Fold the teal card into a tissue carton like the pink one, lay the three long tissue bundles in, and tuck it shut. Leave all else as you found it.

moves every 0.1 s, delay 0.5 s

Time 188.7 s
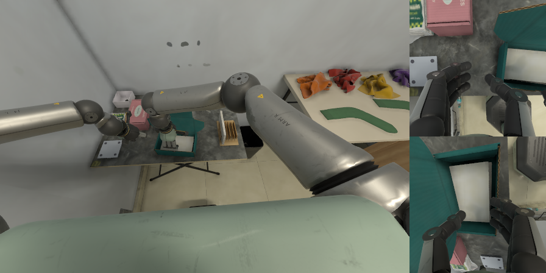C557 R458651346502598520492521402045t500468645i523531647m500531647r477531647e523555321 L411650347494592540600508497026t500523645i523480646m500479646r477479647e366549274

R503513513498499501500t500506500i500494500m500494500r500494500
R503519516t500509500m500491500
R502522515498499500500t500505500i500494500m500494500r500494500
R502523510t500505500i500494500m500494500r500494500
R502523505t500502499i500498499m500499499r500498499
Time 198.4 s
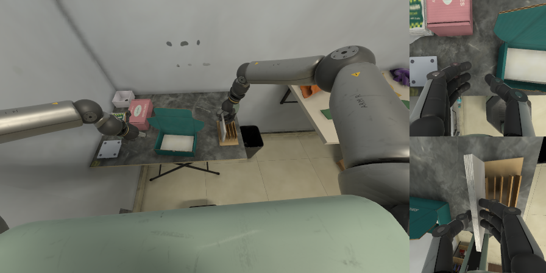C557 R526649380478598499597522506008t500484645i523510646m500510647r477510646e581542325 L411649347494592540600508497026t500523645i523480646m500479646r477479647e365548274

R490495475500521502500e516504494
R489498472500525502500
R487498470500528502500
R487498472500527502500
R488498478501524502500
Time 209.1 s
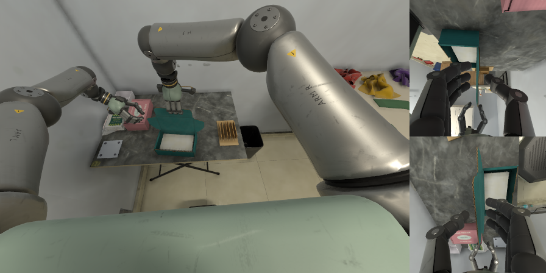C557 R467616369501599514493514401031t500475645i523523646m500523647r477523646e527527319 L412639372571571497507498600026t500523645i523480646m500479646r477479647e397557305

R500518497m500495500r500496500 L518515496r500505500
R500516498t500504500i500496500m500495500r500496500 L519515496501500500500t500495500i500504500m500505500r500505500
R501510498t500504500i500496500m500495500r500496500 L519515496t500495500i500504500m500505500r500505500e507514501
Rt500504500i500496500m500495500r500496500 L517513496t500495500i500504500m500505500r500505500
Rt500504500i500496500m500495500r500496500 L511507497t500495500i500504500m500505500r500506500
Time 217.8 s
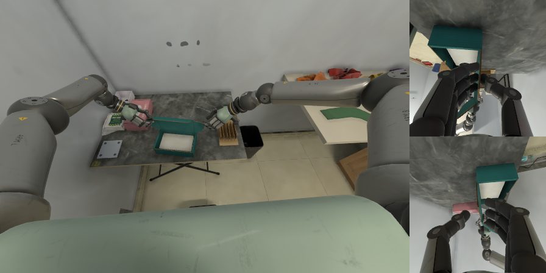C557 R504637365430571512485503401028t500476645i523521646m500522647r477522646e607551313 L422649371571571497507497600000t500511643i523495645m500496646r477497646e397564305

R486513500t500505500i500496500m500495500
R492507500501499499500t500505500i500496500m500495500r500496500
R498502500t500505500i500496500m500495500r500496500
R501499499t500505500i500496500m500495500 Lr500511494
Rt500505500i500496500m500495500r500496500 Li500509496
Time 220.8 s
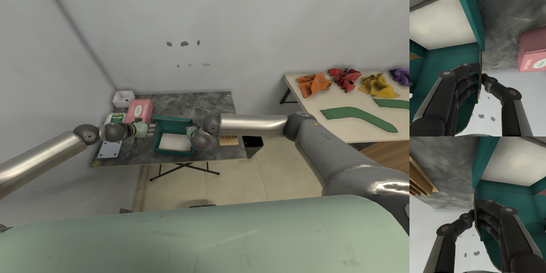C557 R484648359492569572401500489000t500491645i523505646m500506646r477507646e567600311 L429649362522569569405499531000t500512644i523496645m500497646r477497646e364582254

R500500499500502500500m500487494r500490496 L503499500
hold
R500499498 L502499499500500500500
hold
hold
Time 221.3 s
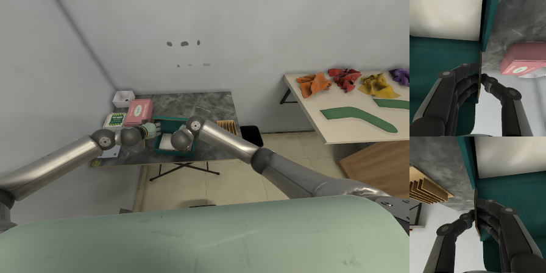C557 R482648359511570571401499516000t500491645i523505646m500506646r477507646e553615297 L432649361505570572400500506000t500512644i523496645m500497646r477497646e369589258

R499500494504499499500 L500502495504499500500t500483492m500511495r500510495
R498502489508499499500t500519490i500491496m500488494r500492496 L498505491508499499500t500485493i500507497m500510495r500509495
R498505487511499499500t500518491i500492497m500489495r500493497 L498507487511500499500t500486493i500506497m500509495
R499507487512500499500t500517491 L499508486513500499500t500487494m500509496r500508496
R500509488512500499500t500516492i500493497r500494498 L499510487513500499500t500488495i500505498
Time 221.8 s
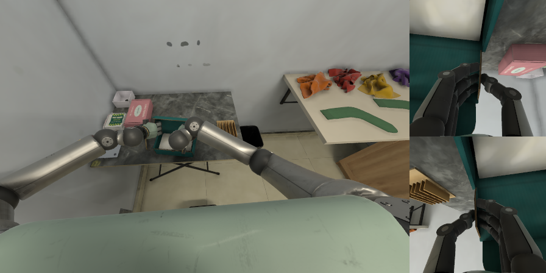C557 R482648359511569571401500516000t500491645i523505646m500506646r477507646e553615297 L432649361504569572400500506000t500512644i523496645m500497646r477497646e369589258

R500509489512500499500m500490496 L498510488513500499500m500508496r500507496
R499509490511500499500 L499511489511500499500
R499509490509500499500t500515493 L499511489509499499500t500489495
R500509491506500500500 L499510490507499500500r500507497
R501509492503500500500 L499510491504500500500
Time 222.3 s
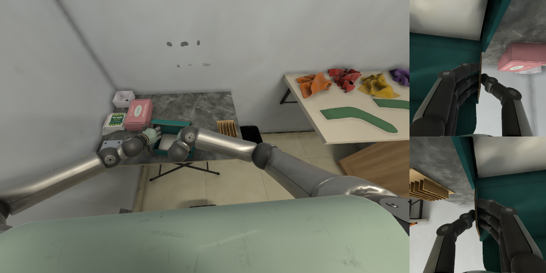C557 R481651354512556582401499515000t500491645i523506646m500506646r477507646e554609304 L432652357505556583400502505000t500512644i523496645m500496646r477497646e367591249

R500510492503500500500 L499511491504500499500
R500512492505500500500 L499513491506500499500
R500513492506500500500 L499514492506500499500
R500512493506500500500 L499513493506500500500
R501512495504500500500 L500513494505500500500
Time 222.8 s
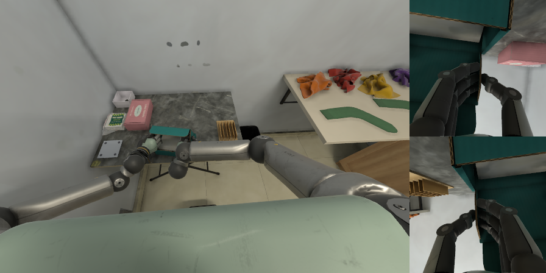C557 R480655349512540591401497514000t500491645i523506647m500506647r477507646e550606307 L431656353505541591400502505000t500512644i523496645m500496646r477497645e370597245

R501511496503500500500 L500512495504500499500
R501508497 L500508496
R501504498500500500500t500515493m500490495r500495498 L500504498500500500500
L500502499
Li500504498m500507497r500506498
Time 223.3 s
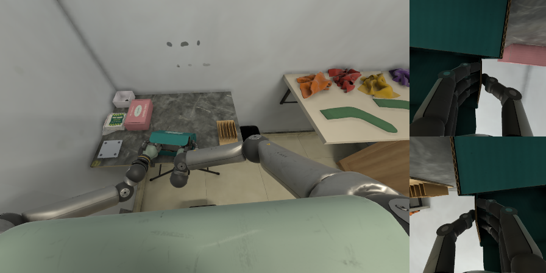C557 R480661346511530595401496513000t500491645i523506646m500506647r477507646e544605307 L431661349507530595400503506000t500512644i523496645m500496646r477497645e374603242

Rt500511495i500495498m500492497r500496499
Rt500504499i500498499m500497499r500499500
Rt500499500i500501500m500501500r500501500
hold
Ri500501500m500501500r500501500
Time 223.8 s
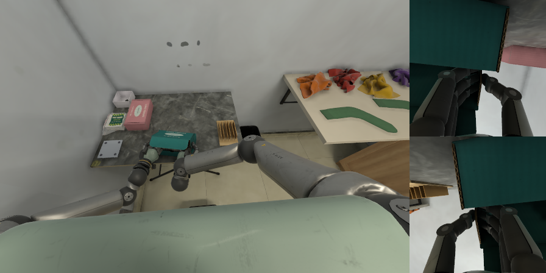C557 R480663345511526596401496513000t500491645i523506646m500506647r477508646e542605306 L431664349507527596400504506000t500512644i523496645m500496646r477497645e375604242

Rt500500499i500502500m500501500r500501500
Rt500497499i500504500m500503500r500503500
Rt500493499i500508500m500508500r500507500
Rt500489499i500511500m500511500r500510500
Rt500488500i500512500m500512500r500512500
Rt500488500i500513500m500512500r500512500
R501499500t500489500i500513500m500512499r500513500
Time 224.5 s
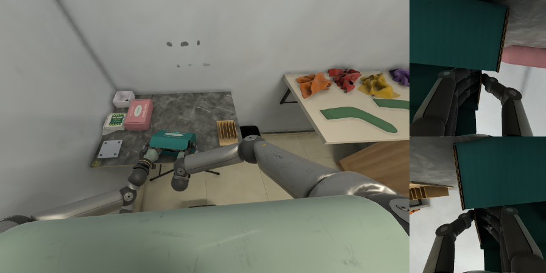C557 R480663345511527596401496513002t500488645i523507646m500508647r477510646e542605306 L431664348507527596400504506000t500512644i523496645m500496646r477496645e375604242

Rt500488500i500513500m500512500r500513500
Rt500488500i500512500m500513500r500513500
Rt500489500i500510500m500511500r500510500
Ri500507500r500505500
Rt500496500r500502500
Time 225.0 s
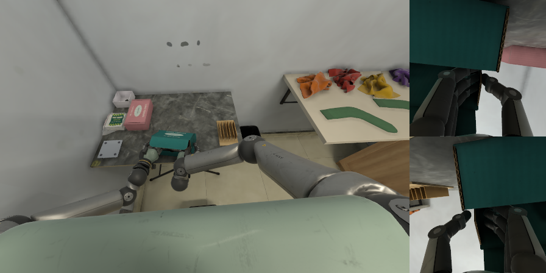C557 R480663345511528595401496513032t500474645i523524646m500524647r477525646e542605306 L431664348507527596400504506000t500512644i523496645m500496646r477496645e375604242

hold
hold
hold
Lr500505499
hold
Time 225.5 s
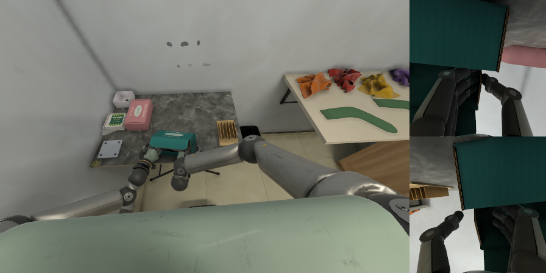C557 R480663345511528595401496513058t500462645i523537646m500537647r477537646e542605306 L431664348507527596400504506000t500512644i523496645m500496646r477496645e375604242

R501499497
R501497489498500501500
R502495480497500501500
R508494471496500501500e518512492
R513495465494500500500e524506498
R514494468494497500500e524499503
R511493476494494499500e521497505
R506491485494491498500e519493508
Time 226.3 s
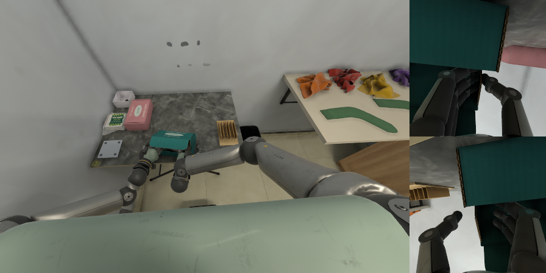C557 R481662339511531594401496513059t500461645i523538646m500538646r477537646e545607304 L431664348507527596400504506000t500512644i523496645m500496646r477496646e375604242

R501489491493487497500e520489510
R499483492490480496500e527483514
R500479490487475495500e534478515
R500477489486472494500e538474515
R499477489486472494500e536473513
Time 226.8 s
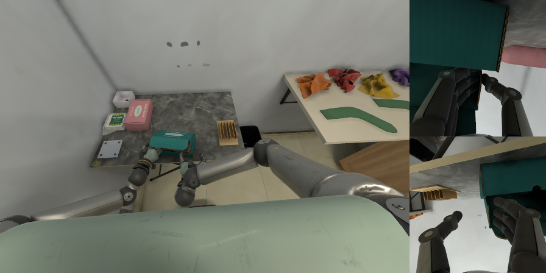C557 R485659327504541591400498505059t500461645i523538646m500538646r477537646e557608306 L430664349507527596400504506000t500512644i523496645m500496646r477496646e375604242

R499481491489477496500e528477508
R499485493491482497500e522484503
R498489496493486497500e516493498
R497491499495489496500e509501496
R494492502496490495500e498503500
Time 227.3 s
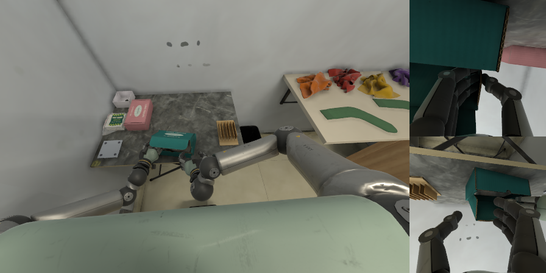C557 R484649321471562573408504460059t500461645i523538646m500538646r477537646e574596313 L430664349507527596400504506000t500512644i523496645m500496646r477496646e375604242

R490491505496488494500e489493507
R483490512495484490500e477469523
R477489518494480485500e467445535
R472488522494478482500e459434533
R470487524493477481500e455432525
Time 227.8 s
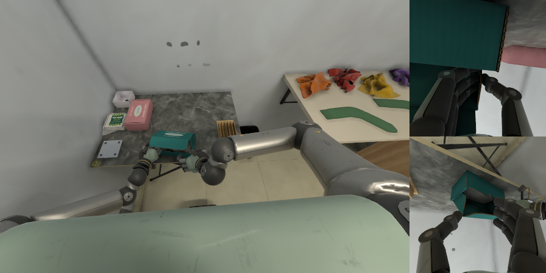C557 R482644319459572555422504437059t500461645i523538646m500538646r477537646e581594313 L430664349507527596400504506000t500512644i523496645m500496646r477496646e375604242

R471488522493478482500e455442515
R474490520494480484500e455458506
R476496517494484485500e452468500 Lt500488495r500506497
R477501517494489485500e445472495
R478505516494492485500e441478489 Le499498504
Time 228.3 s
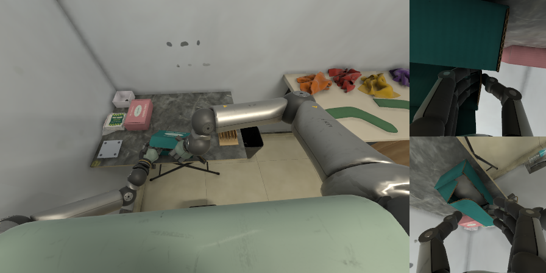C557 R469638329465588533453514413059t500461645i523538646m500538646r477537646e563566327 L430664348507527596400504506000t500512644i523496645m500496646r477496646e375604242

R480507514494494486500e441484484
R482507513495496488500e444487480
R486507511497497490500e448492476
R491502507499498494500 Le499501500
hold
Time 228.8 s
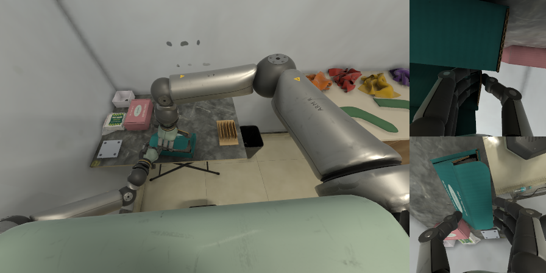C557 R455638339489599513484511402059t500461645i523538646m500538646r477537646e535548326 L431664348507527596400504506000t500512644i523496645m500496646r477496646e375604242

hold
hold
hold
hold
R501502499 Lt500494497i500502499m500504498r500503499
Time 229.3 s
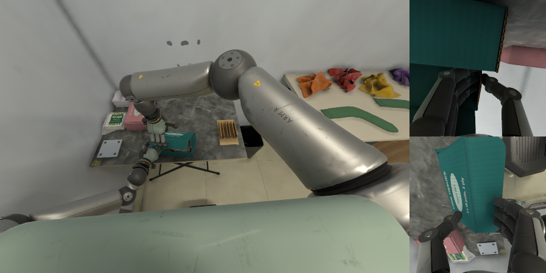C557 R449640343501600509489509401059t500461645i523538646m500538646r477537646e515543317 L431664348507527596400504506000t500512644i523496645m500496646r477496646e376604242

R502505500 Lt500501500i500500501m500501500r500501500
R502507501 Li500499500m500499500r500499500
R502506501 Li500499500
R501504500 Lt500500499i500498500m500498500r500499500
R501501499 L501499498t500501500i500498500m500498500r500499500
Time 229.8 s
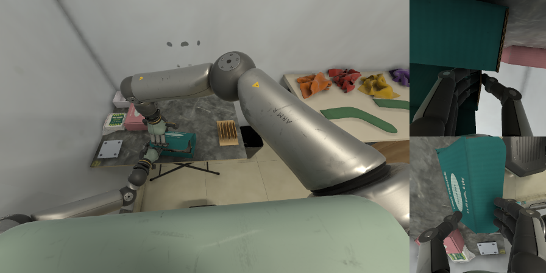C557 R449641343501600509489509401059t500461645i523538646m500538646r477537646e515544317 L431664348507527596400504506000t500512644i523496645m500496646r477496646e375604242

L499497490498500501500t500505500i500494500m500495500r500494500
R501499498500500500500 L496495480497500501500t500509500i500489501m500488500r500487500
L488494472495500500500t500513499i500487501m500486500r500481499
L481494469494500500500t500508500i500489501r500482499
L480494473493502501500t500503500r500490500
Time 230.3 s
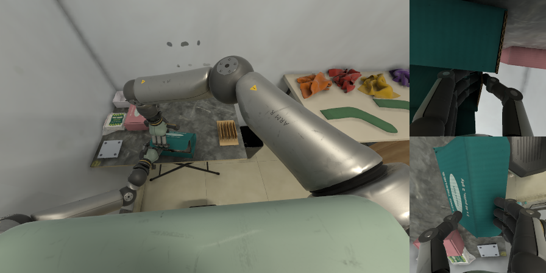C557 R450643344501600509489509401060t500461645i523538646m500538646r477537646e515546317 L431664348507528596400504506003t500515645i523494645m500494646r477494646e375604242

L483493480492504503500t500498500m500497500r500499501
L488489490491506504500r500504501
R502499500 L492486498489508504500
L493482501485512506500
L492478500482514507500
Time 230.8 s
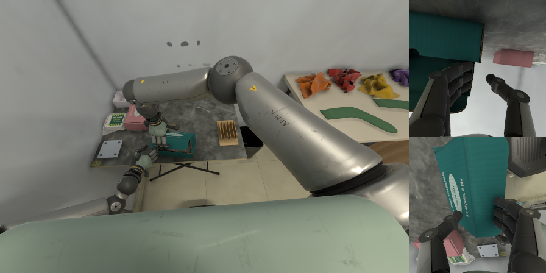C557 R450643344501600509489509401060t500461645i523538646m500538646r477538646e514546317 L422662334508538592400503508028t500526644i523480646m500480646r477475646e367593235

L490477500481515508500
L489477500481515508500
L489477500481515508500
L490479501482514507500
L491482502484513507500
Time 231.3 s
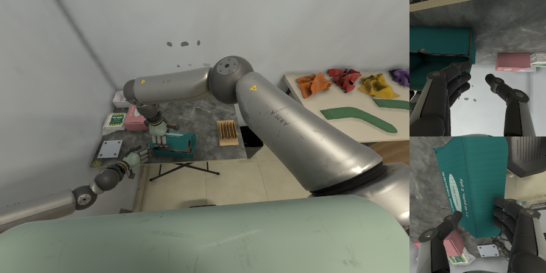C557 R450643344501600509489509401060t500461645i523538646m500538646r477538646e515546317 L417654332519562576404497527027t500523644i523479646m500479646r477479646e357568234

L494486503487511506500
L498490504491510504500
L500493505493510503500
L500494505494509503500
L501495507496511503500
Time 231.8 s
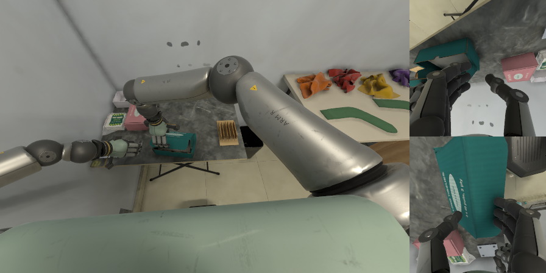C557 R450643344501600509489509401060t500461645i523538646m500538646r477538646e515546317 L412645332525583550413497549027t500523644i523479646m500479646r477479646e355558237

L501497510496513503500
L502498515494519504500
L502497520493525505500e517513549
L503496523492529506500e521502556
L504496523492531507500e526489563
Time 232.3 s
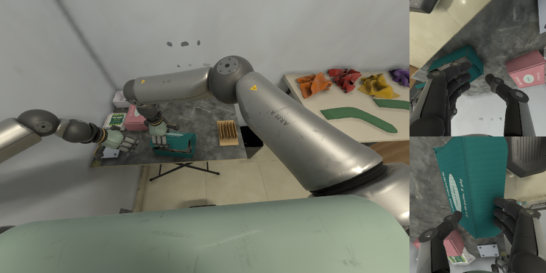C557 R450643344501600509489509401060t500461645i523538646m500538646r477538646e515546317 L411641334527590534424499565027t500523644i523479646m500479646r477479646e357563246

L504495522493529507500e529482561
L504496519494526506500e529476551
L503497515496523505500e527475542
L503498514499520504500e524479533
L506500514503520503500e519481524
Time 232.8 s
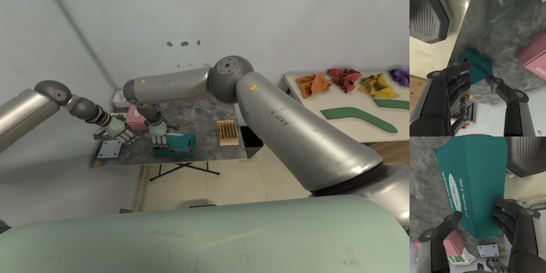C557 R450643343501600509489509401060t500461645i523538646m500538646r477538646e515545316 L411640346529596505467505594027t500523644i523479646m500479646r477479646e366565271

L508503515507521501500e514483516
L510505517510524500500e511484513
L513506519512528499500e511487512
L514507519513530499500e511494509
L514506521514530499500
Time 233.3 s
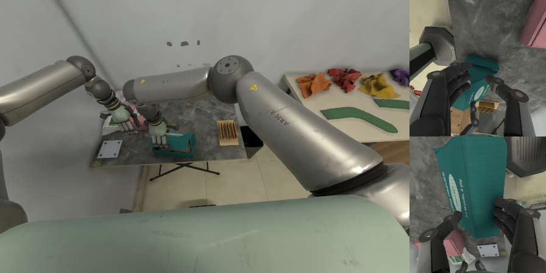C557 R450643343501600509489509401060t500461645i523538646m500538646r477538646e515545316 L412639353521597492503508600027t500523644i523479646m500479646r477479646e378552291

L514508520514531499500
L513507520514530498500
L511506518512526498500
L510505514510522499500
L511506511509519499500
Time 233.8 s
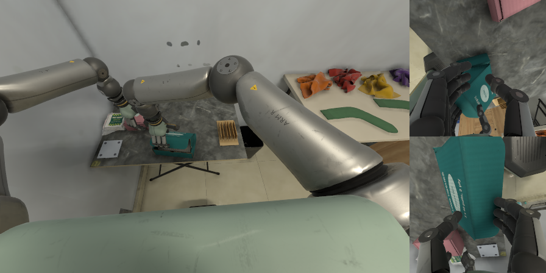C557 R450643343501600509489509401060t500461645i523538646m500538646r477538646e514545316 L419644366522598503557485581027t500523644i523479646m500479646r477479646e383547296

L515508510508518499500
L522513510508520498500
L531519511508524497500
L537522510508525496500
L539523509508524496500
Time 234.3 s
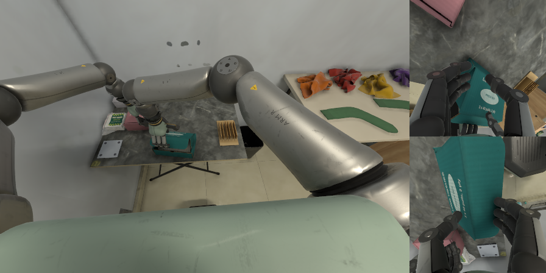C557 R450643343501600509489509401060t500461645i523538646m500538646r477538646e515545316 L425648375528595511585470544027t500523644i523479646m500479646r477479646e387549299

L539524507507521497500
L539522504506518497500
L536519499504512498500
L532515495
L528512493
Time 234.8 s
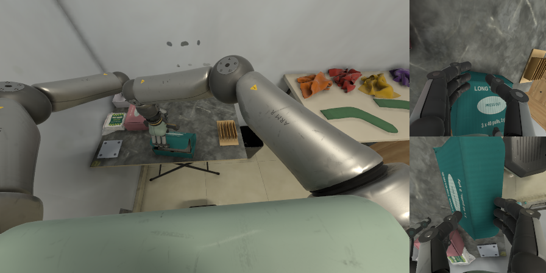C557 R450643343501600509489509401060t500461645i523538646m500538646r477538646e514545316 L440658380538592510592462504027t500523644i523479646m500479646r477479646e398555306

L524509493
L516505495
hold
hold
hold
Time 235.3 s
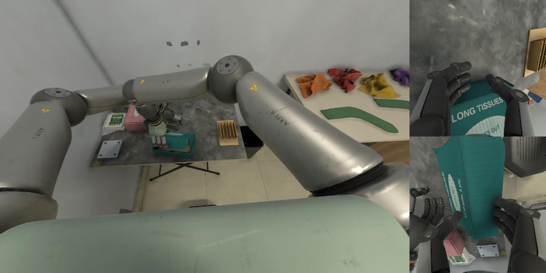C557 R450643343501600509489509401060t500461645i523538646m500538646r477538646e514545316 L458668380542590508590460484027t500523644i523479646m500479646r477479646e409563311

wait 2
L500499500
R502500498
L500499499
R502499499
hold
